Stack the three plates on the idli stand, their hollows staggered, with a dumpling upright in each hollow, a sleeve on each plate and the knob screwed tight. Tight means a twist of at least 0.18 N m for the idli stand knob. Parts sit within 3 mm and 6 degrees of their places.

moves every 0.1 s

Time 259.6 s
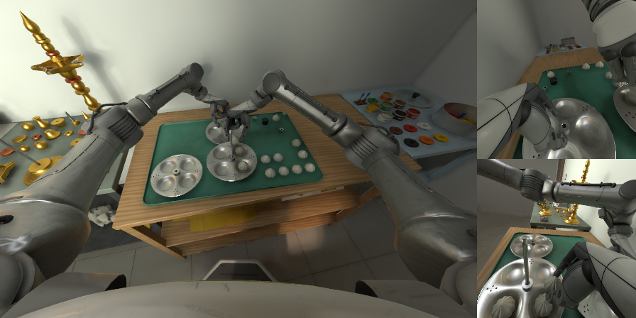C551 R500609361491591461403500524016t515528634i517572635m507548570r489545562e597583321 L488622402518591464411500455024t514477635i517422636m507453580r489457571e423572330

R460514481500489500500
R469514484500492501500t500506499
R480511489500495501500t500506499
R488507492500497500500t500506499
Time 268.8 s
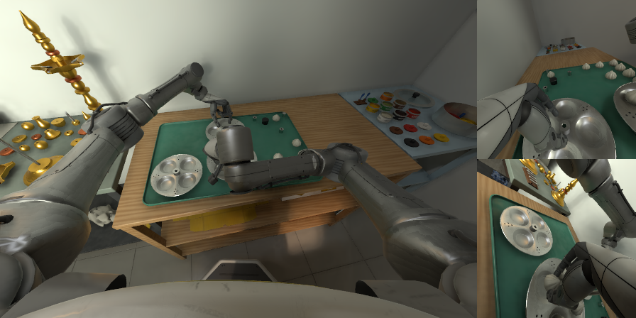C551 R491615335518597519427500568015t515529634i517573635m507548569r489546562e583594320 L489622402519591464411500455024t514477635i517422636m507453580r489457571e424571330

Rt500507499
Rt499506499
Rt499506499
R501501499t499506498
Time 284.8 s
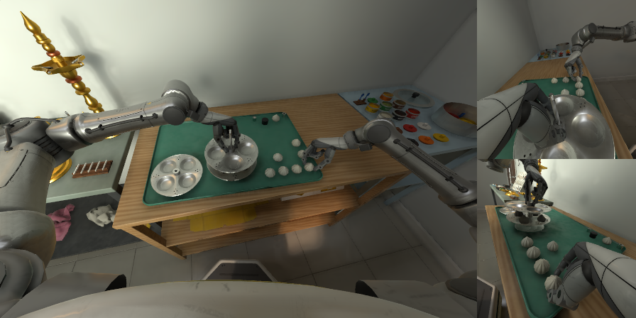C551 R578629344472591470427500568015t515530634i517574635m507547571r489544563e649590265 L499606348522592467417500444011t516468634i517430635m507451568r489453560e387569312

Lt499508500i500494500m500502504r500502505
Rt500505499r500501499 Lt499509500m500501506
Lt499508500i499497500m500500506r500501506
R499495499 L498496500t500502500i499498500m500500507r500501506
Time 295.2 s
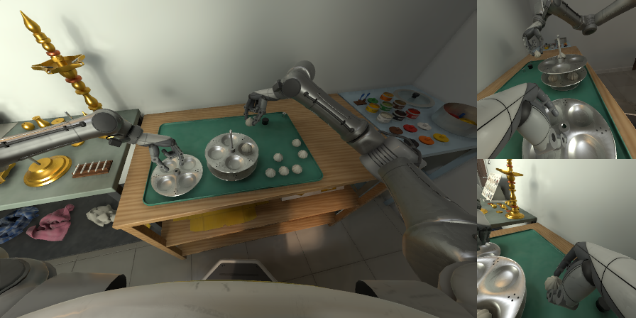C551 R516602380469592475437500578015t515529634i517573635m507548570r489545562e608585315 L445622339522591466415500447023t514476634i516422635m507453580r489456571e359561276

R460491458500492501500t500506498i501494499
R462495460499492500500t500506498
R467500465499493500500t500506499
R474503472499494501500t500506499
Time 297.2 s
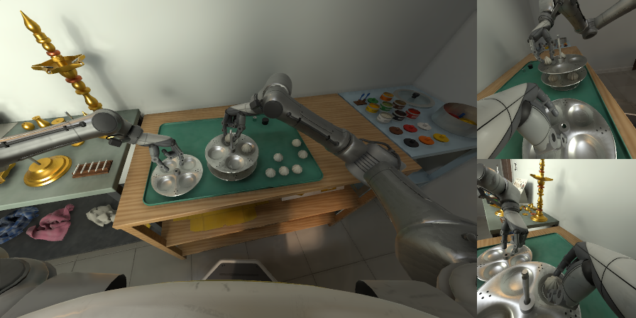C551 R498605361472591471427500569015t515530634i517573635m507548570r489545562e601591316 L445622339522591466415500447023t514476634i516422635m507453580r489456571e359561276

R501504499t500502500i500498500
Rt500499500i500501500
R501500498
Rt500499500i500501500
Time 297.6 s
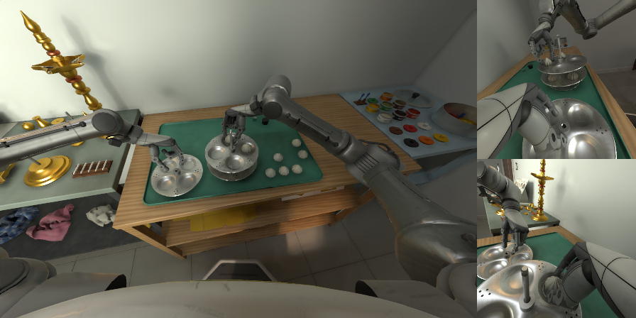C551 R498606361472591470427500568017t515528634i517574635m507548570r489545562e601592316 L445622339522591466415500447023t514476634i516422635m507453580r489456571e359561276

Rt500499500i500501500
Rt500498500i500502500
R501498500
R503494501
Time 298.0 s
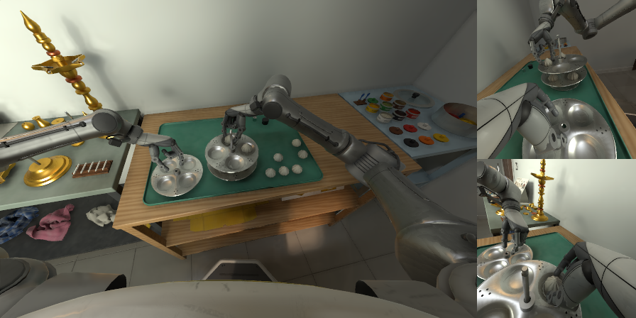C551 R498606361472591470427500568020t515526634i517576635m507548570r489545562e601592316 L445622339522591466415500447023t514476634i516422635m507453580r489456571e359561276

R506489503t500498500i500501500m500499504r500499503
R515484506501499499500t499495500i500504500m500500506r500499506
R525481508503498497500m500499508r501498507
R538486505506497495500m500500506r501499505
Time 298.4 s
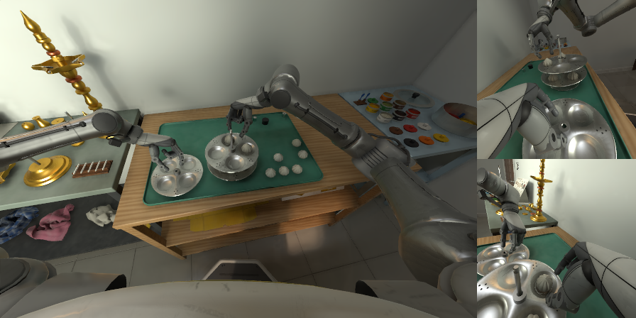C551 R505600364475593473426500567025t514522634i517580635m507547577r489544569e604587316 L445622339522591466415501447023t514476634i516422635m507453580r489456571e359561276

R547496501508495494500t500498500r500500503
R550507496508494493500m500500502r500500502
R548516493508494493500
R545524489509494492500
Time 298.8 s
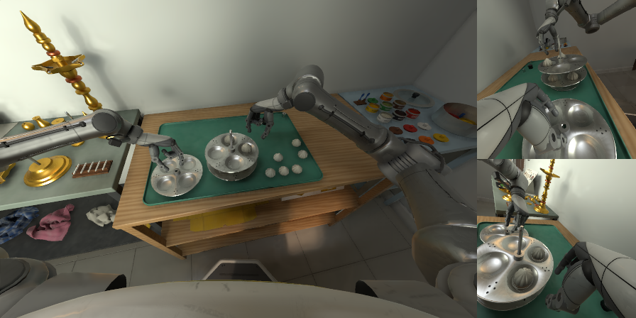C551 R525604363486598483421499561027t514521634i517580635m507547580r489543571e618585310 L445622339522591466415501447023t514476634i516422635m507453580r489456571e359561276

R543528487509494493500
R540529486509494493500
R537528487508495494500
R531525488507496495500
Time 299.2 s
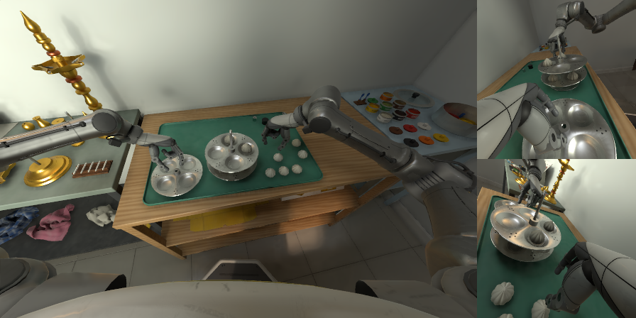C551 R541616359496600495416499555027t514521634i517580635m507547580r489543571e630588297 L445622339522591466415501447023t514476634i516422635m507453580r489456571e359561276

R525520491506497496500
R517513494504497497500
R510507496502498498500
R505503497
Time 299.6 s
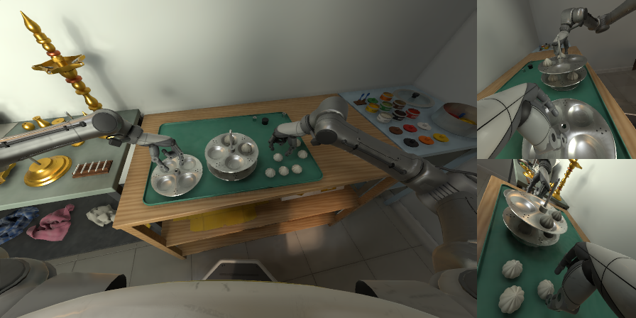C551 R548621357500600500414500552027t514521634i517580635m507547580r489543571e635589290 L445622339522591466415500447023t514476634i516422635m507453580r489456571e359561276

hold
hold
hold
hold
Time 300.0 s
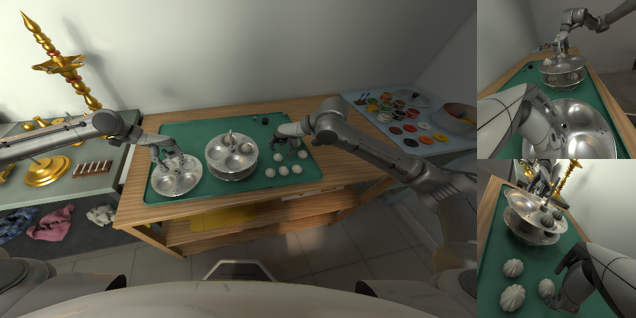C551 R548621357500600500414500552027t514521634i517580635m507547580r489543571e636589290 L445622339522591466415500447023t514476634i516422635m507453580r489456571e359561276

hold
R499499500
hold
hold
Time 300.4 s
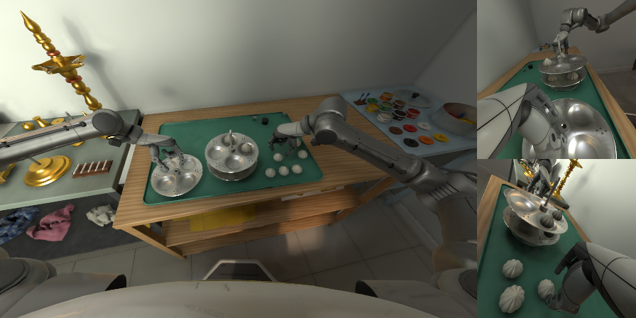C551 R548621357500600500414500552027t514521634i517580635m507547580r489543571e636589290 L445622339522591466415500447023t514476634i516422635m507453580r489456571e359561276

hold
R500503499
R500507499
R500512499
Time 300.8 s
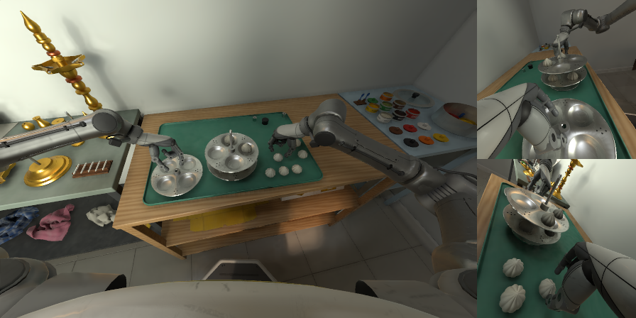C551 R547623357500600500414500552027t514521634i517580635m507547580r489543571e635590290 L445622339522591466415500447023t514476634i516422635m507453580r489456571e359561276

R501514499
R501512499
R500507499t500502500i499499500
R500503499t501505500i500496500
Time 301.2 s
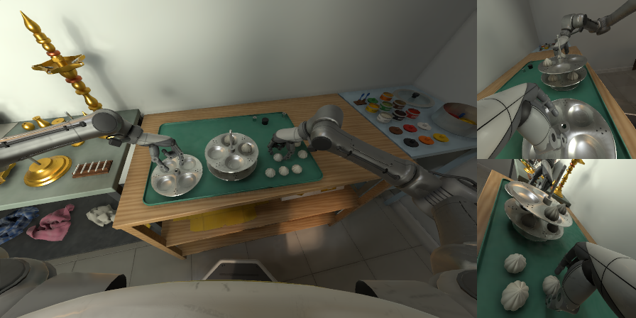C551 R547628357500600500414500552026t514522634i516580635m507547580r489543571e635592288 L445622339522591466415500447023t514476634i516422635m507453580r489456571e359561276

Ri500492500
R500500499t501504500i500496500
R500500499t501504500i500496500
Rt500499500i499500500
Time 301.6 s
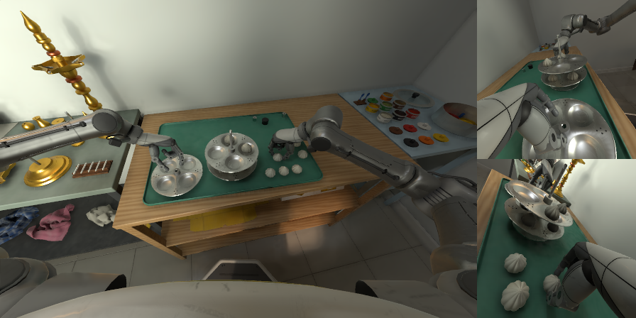C551 R547628357500600500414500552019t515526634i516575635m507547580r489543571e635593288 L445622339522591466415500447023t514476634i516422635m507453580r489456571e359561276

Rt500503499i500495499m500500499r500500499
Rt500506499i501493499m500500497r500500497
Rt500506499m500500496
R501498498t500507499i501493499r500500497
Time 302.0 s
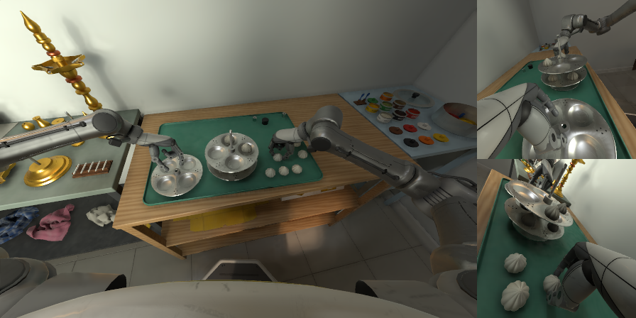C551 R547628357500600500414500552018t515527634i517573635m507547576r489543568e635593288 L445622339522591466415500447023t514476634i516422635m507453580r489456571e359561276

R500494496t500507499m500500497r500500497
R499487492t500507499m500500497r500500497
R494475485t500507499i500493499m500500497r500500497
R489466477t500507499m500500497r500501497
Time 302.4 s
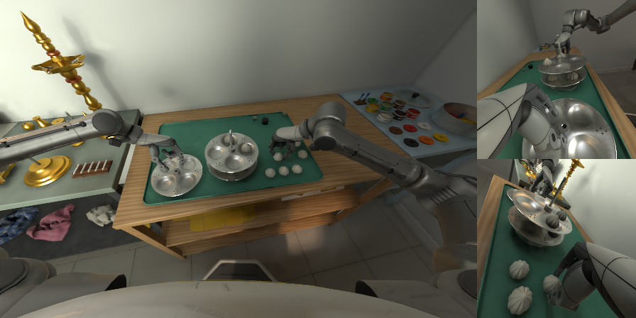C551 R546621353500600500414500552016t515527634i516572636m507547573r489543565e636591288 L445622339522591466415500447023t514476634i516422635m507453580r489456571e359561276

R481461471
R475461468m500501498r500501498
R468464468
R463467469t500506498i501494498m500501498r500501499
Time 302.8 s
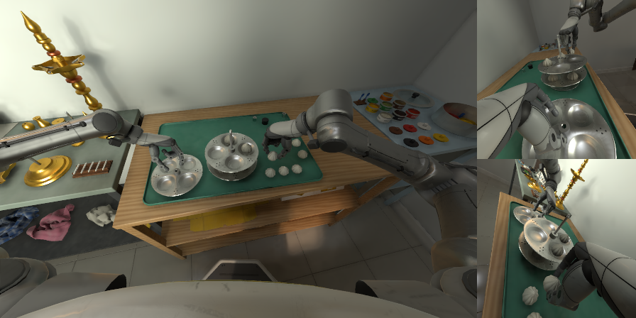C551 R535606340500600500415500552016t515528634i516572636m507548570r489545562e634586294 L445622339522591466415500447023t514476634i516422635m507453580r489456571e359561276

R458471472
R455475475
R451479480
R447483486
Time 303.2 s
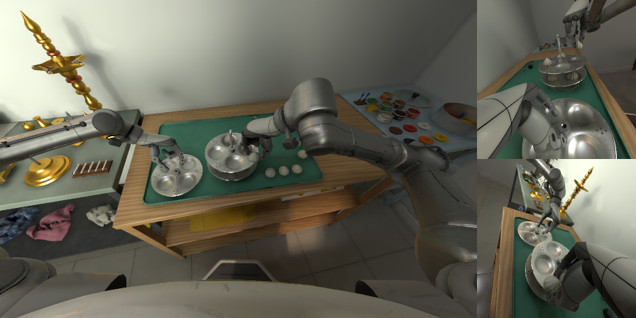C551 R516597331500600500415500552016t515528634i516571635m507548569r489545562e620584309 L445622339522591466415500447023t514476634i516422635m507453580r489456571e359561276

R445489494
R445495502
R449503513
R456510522
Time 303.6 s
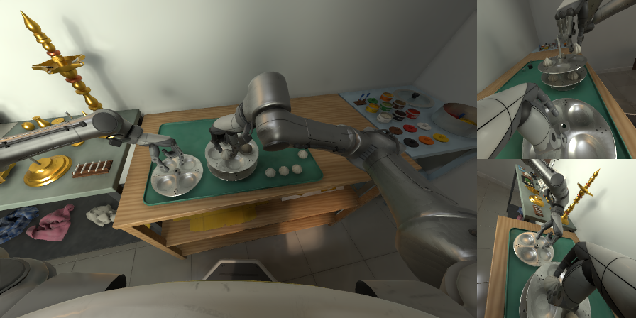C551 R494596334501600499414501552016t515528633i516571635m507548569r489545562e598582322 L445622339522591466415500447023t514476634i516422635m507453580r489456571e359561276

R469514526
R482514525
R493512520
R498508513
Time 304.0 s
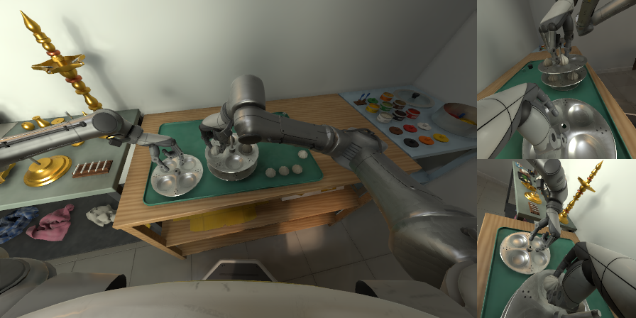C551 R486602343501600499414501552015t515528633i516571635m507548569r489545562e589584324 L445622339522591466415500447023t514476634i516422635m507453580r489456571e359561276

R501504506
hold
hold
hold
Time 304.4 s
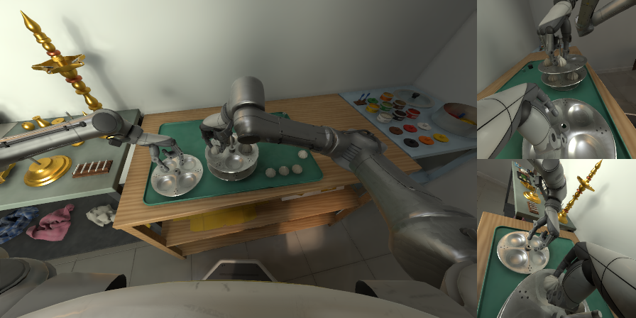C551 R486602344500600500414500552015t515528633i516571635m507548569r489545562e589585323 L445622339522591466415501447023t514476634i516422635m507453580r489456571e359561276

hold
hold
hold
R502499500
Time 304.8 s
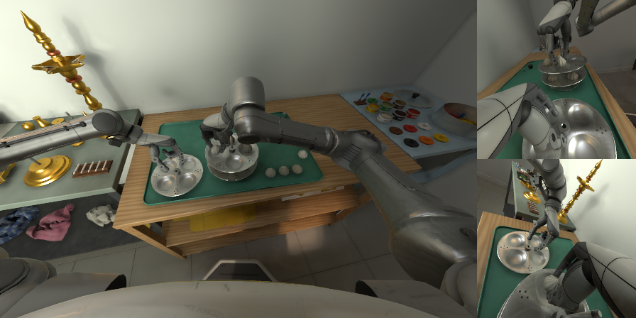C551 R486602344500600500414500552015t515528633i516571635m507548569r489545562e590585323 L445622339522591466415500447023t514476634i516422635m507453580r489456571e359561276

hold
hold
hold
R501503499
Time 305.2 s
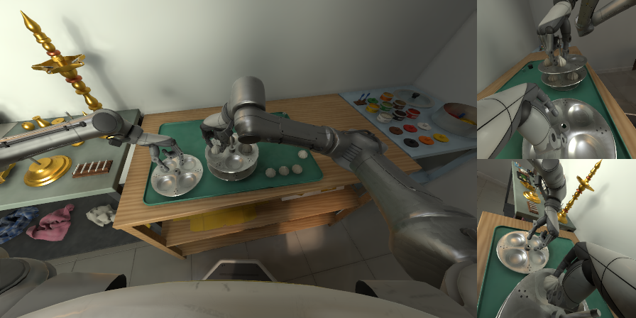C551 R486602344500600500414500552015t515528633i516571635m507548569r489545562e590585323 L445622339522591466415500447023t514476634i516422635m507453580r489456571e359561276

R501506499
R501507499
R500506499t500504499i501496499
R500504499t500501500i500499500
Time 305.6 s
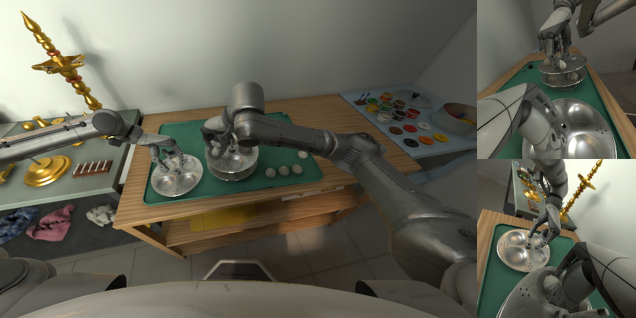C551 R486605345500600500414500552016t515528633i517571635m507548569r489545562e590587322 L445622339522591466415500447023t514476634i516422635m507453580r489456571e359561276

R501502499t500499500i500501500
hold
Rt500499500i500501500
Rt500499500i500501500
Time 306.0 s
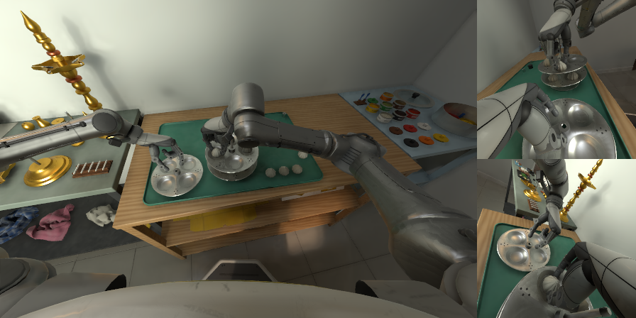C551 R486606345500600500414500552018t515527634i517573635m507548569r489545562e590587322 L445622339522591466415500447023t514476634i516422635m507453580r489456571e359561276

Rt500498500i500502500
R500498499
R500493498
R500485496t500499500i500503500m500499504r500499503
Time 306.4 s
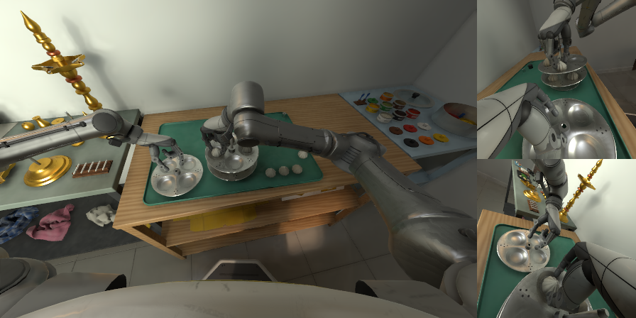C551 R486604344500600500414500552020t514525634i517574635m507548569r489545562e590587322 L445622339522591466415500447023t514476634i516422635m507453580r489456571e359561276

R503472492t500496500i500506500m500499507r500499506
R508462489m500499508r500498507
R519462485m500500506r500499506
R531469483m500500504e522486498
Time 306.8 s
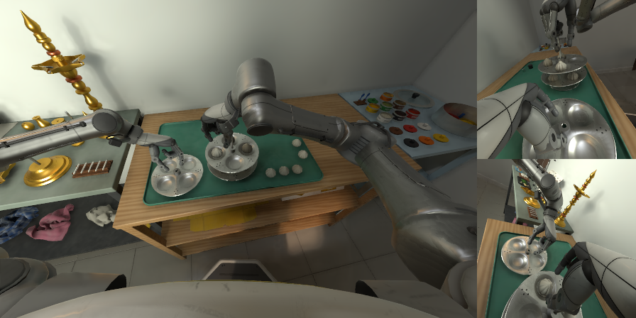C551 R491591340500600500414500552026t514522633i516580635m507547578r489543570e592579325 L445622339522591466415501447023t514476634i516422635m507453580r489456571e359561276

R544482483e536495489
R553495484t500499501e547502480
R557508488e553508471
R556518492
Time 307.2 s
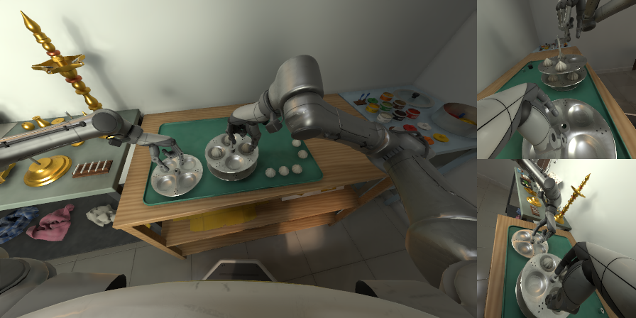C551 R511590334499600501415499552027t514520634i516580635m507547580r489543571e609579317 L445622339522591466415501447023t514476634i516422635m507453580r489456571e359561276

R553525497m500500501
R551531501
R548534504500500499500
R545536505
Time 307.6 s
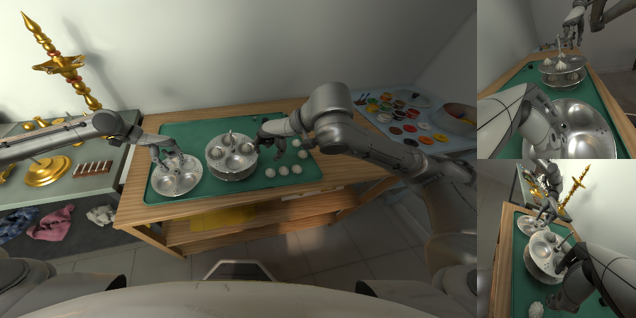C551 R531603335500600500414500552027t514520634i516580635m507547580r489543571e629585300 L445622339522591466415501447023t514476634i516422635m507453580r489456571e359561276

R543538506
R540537507
R534532507
R527526505
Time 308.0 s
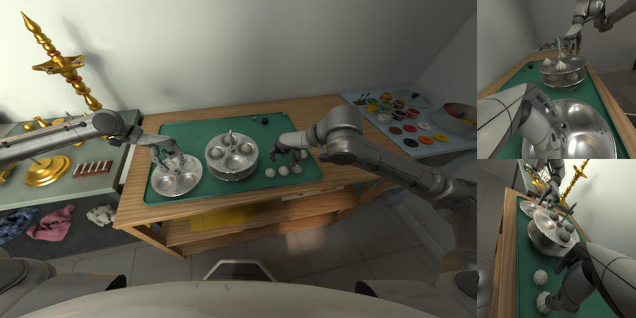C551 R547617338500600500414500552027t514520634i516580635m507547580r489543571e640589283 L445622339522591466415501447023t514476634i516422635m507453580r489456571e359561276

R518518503
R511511501
R505505501
R502501500
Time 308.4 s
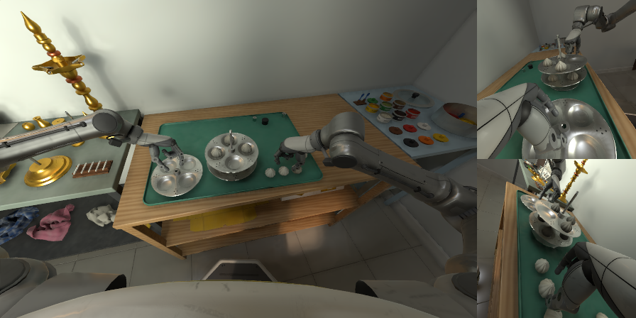C551 R551622339500600500414500552027t514520634i516580635m507547580r489543571e643590278 L445622339522591466415500447023t514476634i516422635m507453580r489456571e359561276

hold
hold
hold
hold
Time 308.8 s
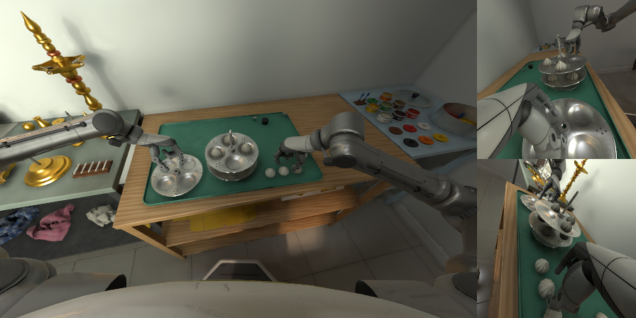C551 R551622339500600500414500552027t514520634i516580635m507547580r489543571e643590278 L445622339522591466415500447023t514476634i516422635m507453580r489456571e359561276

hold
R499499499
hold
hold
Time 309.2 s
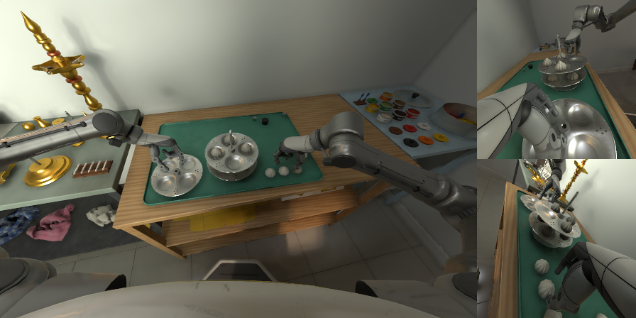C551 R550621339500600500414500552027t514520634i516580635m507547580r489543571e643590278 L445622339522591466415500447023t514476634i516422635m507453580r489456571e359561276

hold
R501504499
R500508499
R500512499
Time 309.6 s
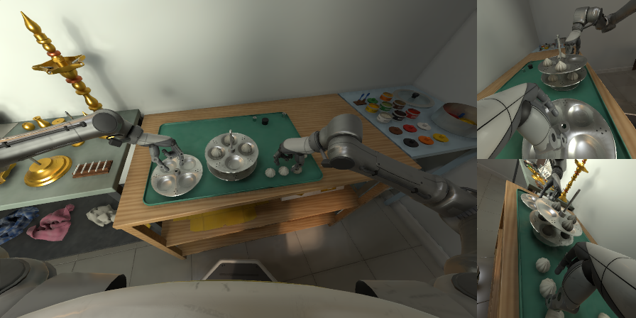C551 R550624339500600500415500552027t514520634i516580635m507547580r489543571e643591278 L445622339522591466415500447023t514476634i516422635m507453580r489456571e359561276

R500513499
R500511500
R500507500t501503500
R500504499t501506500i500496501
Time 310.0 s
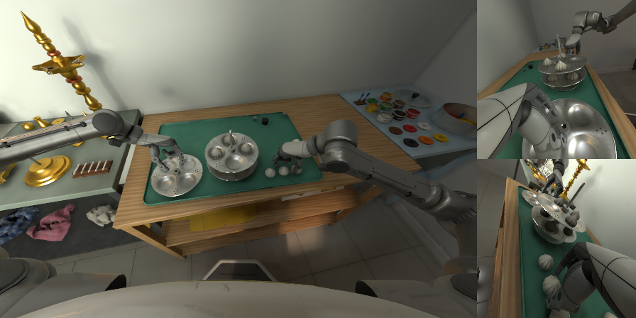C551 R550628340500600500414500552026t514522634i516580635m507547580r489543571e642593277 L445622339522591466415500447023t514476634i516422635m507453580r489456571e359561276

Ri500493501
Rt501505500i500491500
R501500499t501505500i500495500
Rt500502499i500496499
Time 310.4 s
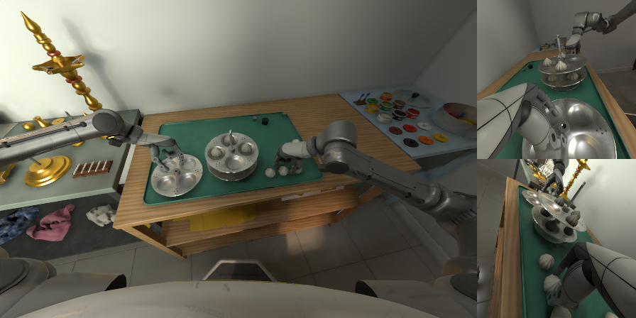C551 R550629340500600500414500552018t515526635i516575636m507547580r489543571e642594276 L445622339522591466415500447023t514476634i516422635m507453580r489456571e359561276

Rt501507498i501493498m500500498r500500499
Rt500507498i501491498m500500496r500500497
Rt501508498
R500498499t500508499m500500497r500500497
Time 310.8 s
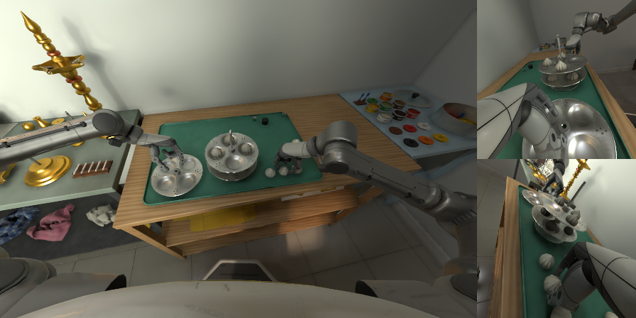C551 R550629340500600500414500552017t515527634i517573635m507547577r489543568e642594276 L445622339522591466415500447023t514476634i516422635m507453580r489456571e359561276

R498492499t500507499m500500497r500500497e498501504
R495484499500498500500t500507499m500500497r500500497
R489473498500492500500t500507499m500500497r500500497
R484463498500486500500t500507499m500500497r500501497
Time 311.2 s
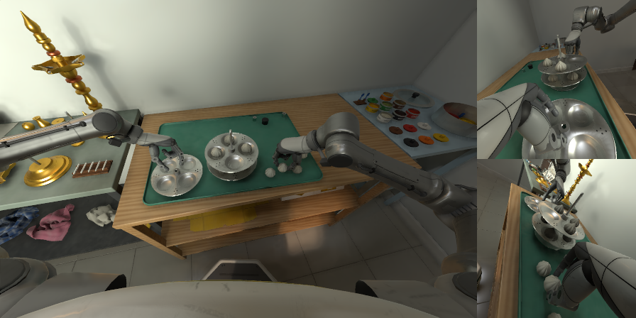C551 R547621339500600500411500546016t515528634i517572635m507547573r489544564e641591280 L445622339522591466415500447023t514476634i516422635m507453580r489456571e359561276

R477458497500482500500
R471459496500480500500t500506498m500501497
R465463495500480500500t500506498r500502499
R460468495499480501500t500506499
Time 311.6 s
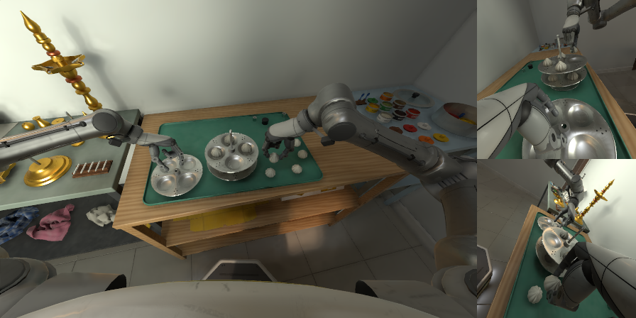C551 R535605338501600501402500520016t515528634i517572635m507548570r489546562e635582295 L445622339522591466415500447023t514476634i516422635m507453580r489456571e359561276

R455475494499479501500t500506499
R452482492500479500500t500507499
R452491491500480500500t500507499i500493499
R453497491500481501500t500507499
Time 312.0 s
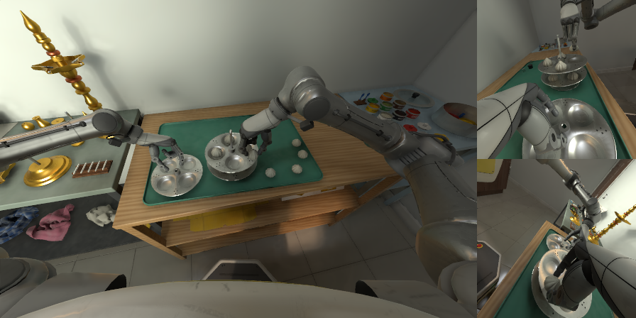C551 R515599335501600500400501490015t515529634i516572636m507548570r489546562e619578311 L445622339522591466415500447023t514476634i516422635m507453580r489456571e359561276

R460503492500483501500t500507498i501493498
R468507494500486501500t500507498
R479507496500490501500t500507498
R488505497500494501500t500507499
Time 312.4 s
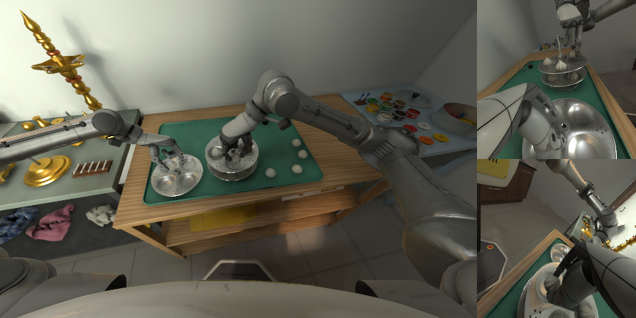C551 R503602333500600500404500472015t515529634i517571635m507548570r489546562e606580319 L445622339522591466415500447023t514476634i516422635m507453580r489456571e359561276

R496502498t500507499
Rt500507499
R501499499t500507499
Rt500507499
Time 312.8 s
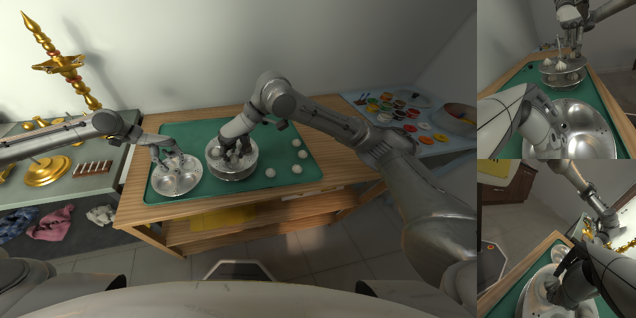C551 R502602333500600500404500471015t515529634i517571635m507548570r489546562e604580319 L445622339522591466415500447023t514476634i516422635m507453580r489456571e359561276

R501500499t499507498
R501503499t499507498
R501507499t499507498
R501507499t499507499
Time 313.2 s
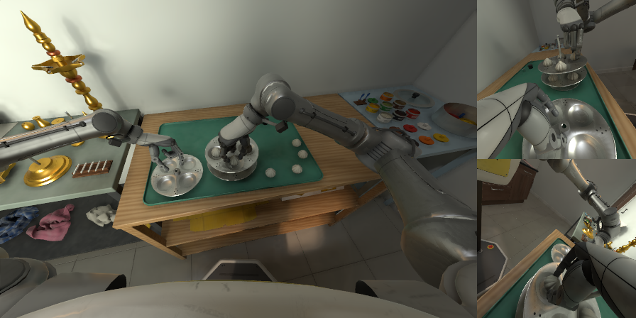C551 R502604333500600500404500471015t515529634i517571635m507548570r489546562e605581319 L445622339522591466415500447023t514476634i516422635m507453580r489456571e359561276

R501506499t499505499i500495499
R501504499t500502500i500498500
Rt500500499i500501500
R501500499t500499500
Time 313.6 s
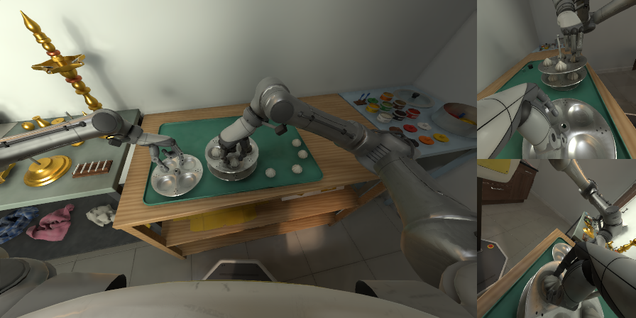C551 R502606333500600500404500471017t515528634i516573635m507548570r489546562e605582318 L445622339522591466415500447023t514476634i516422635m507453580r489456571e359561276

Rt500499500i500501500
Rt500499500i500501500
Rt499497500i500503500
hold
